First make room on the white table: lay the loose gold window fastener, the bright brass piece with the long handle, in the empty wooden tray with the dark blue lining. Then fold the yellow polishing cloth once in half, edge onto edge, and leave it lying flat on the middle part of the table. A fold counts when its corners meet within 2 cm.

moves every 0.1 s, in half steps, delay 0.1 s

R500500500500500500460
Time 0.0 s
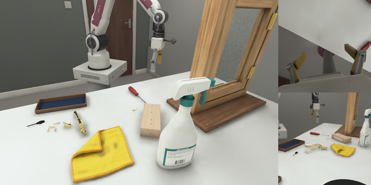C529 R528575471500600500467500406144

R495498489500502500460
R485498474500502500460
R469496448500506500460
R454494422499508498460
R440492398499512498460
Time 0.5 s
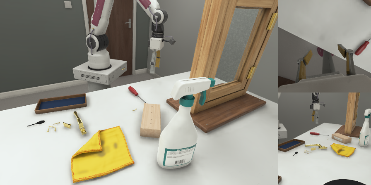C529 R524575465500600500465500406088

R430490383497516499460
R423492373497520499477
R421492370496522497500
R418494369496524497500
R416494370496526497500
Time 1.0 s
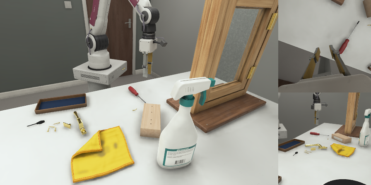C529 R510573442502600499453501412040

R414496369495526498500
R414498369495528498500
R413500372495528498500
R413500372495528498500
R411502372495528498500
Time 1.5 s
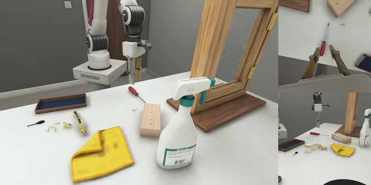C529 R494573417504600497438500421040

R409502373495528498500
R409504373495528498500
R407504374495528498500
R406508375495526498500
R404508376495524498500
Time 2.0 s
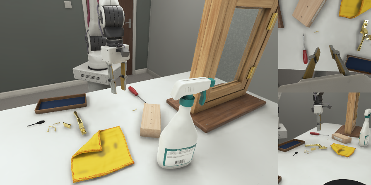C529 R474573391505600494424500435040

R405510378494522496500
R403512379492522497500
R406514384492520497500
R409514391490516498500
R422512407491512500500
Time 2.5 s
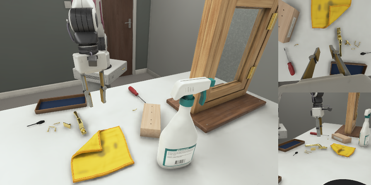C529 R458575371506599490416500445040

R436510427
R458506452
hold
R492502488497500499500
hold
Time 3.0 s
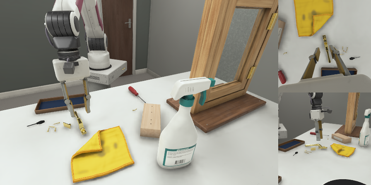C529 R449577361506599487415498448040

hold
R500500500
hold
R499510498
R501524493502500499500
R501544488504498498500
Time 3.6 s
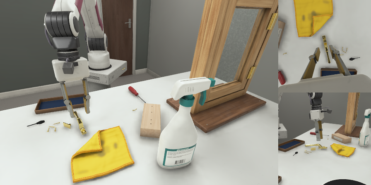C529 R449578360507599486415498447040

R503560483
R502564481504498498500
R501556484
R501540488
R499524494
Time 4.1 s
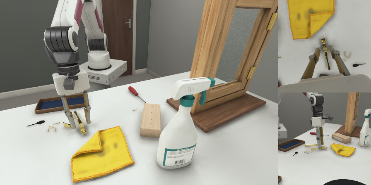C529 R449588358508599489415500447040

hold
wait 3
R500500500500500500460
hold
hold
hold
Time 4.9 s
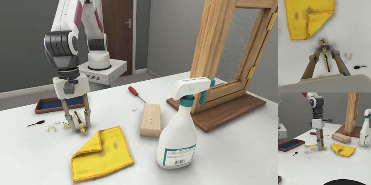C529 R449590357508599488415500447040

hold
hold
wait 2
R500496500
R501480502
R499460503498498501500
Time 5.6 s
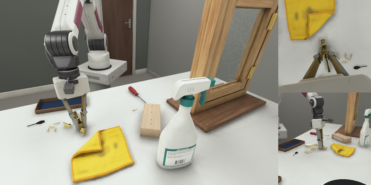C529 R449590357508599488415500447014

R497436508496488500500
R490424516494476501500
R481428530496464500500
R474444542496456502500
R470464551498452501500
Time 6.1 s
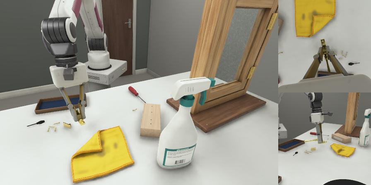C529 R447577361509599486425498434014

R467480555499450503500
R466492553501450502500
R468498552501448502500
R469502549501448502500
R469502549501448502500
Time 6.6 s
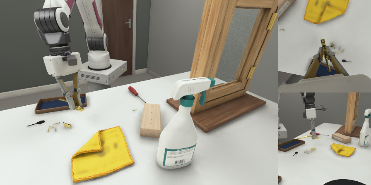C529 R441575371513599489451497413014

R471504548502448504500
R471502548502448504500
R471504548502448504500
R470504551501450502500
R470502551501450502500
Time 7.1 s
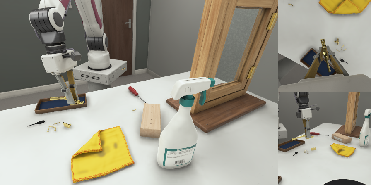C529 R436576379514599494480497402014

R469502554501450502500
R467502555501448502500
R464504558501448502500
R462504562499452503500
R463504564502456504500
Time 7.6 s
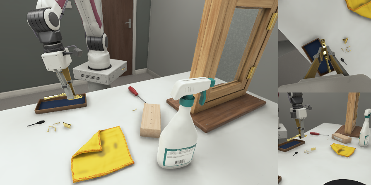C529 R430576390514599499514497401014

R466502557502468504500
R472502548505478502500
R482500531
R490500516
hold
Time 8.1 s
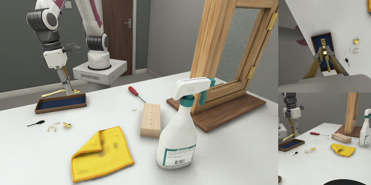C529 R424577400513599503532498405014

hold
hold
R500502500
R500514500
R500530500
R500546500503500501500
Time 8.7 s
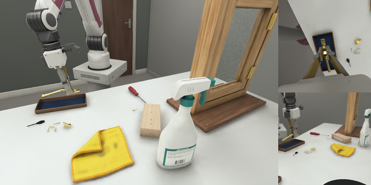C529 R424578400513599503532499405014

R499556498
R499552498
R500542500
R500526500
hold
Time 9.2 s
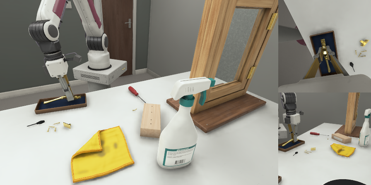C529 R424587400513599505532500405014

hold
hold
hold
R500500500500500500511
hold
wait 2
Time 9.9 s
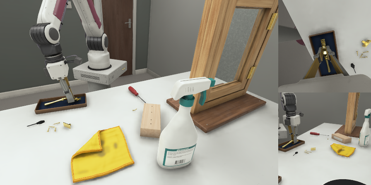C529 R424589400513599504532500405025

hold
hold
R500490500
R500474500
R505450493497506499500
R514428479496518497500
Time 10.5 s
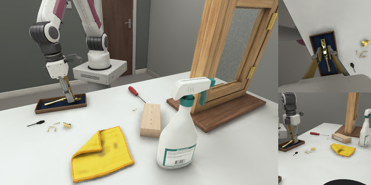C529 R424586400513599504532500405025

R530428462496532496500
R543442443496542496500
R552468431496548493500
R556486425496552493500
R555498427498554492500
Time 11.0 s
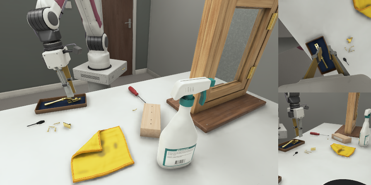C529 R431576389516599498506496400025

R551502432498554492500
R550504434499554494500
R546504436497552495500
R544504437497552495500
R543504438496552493500
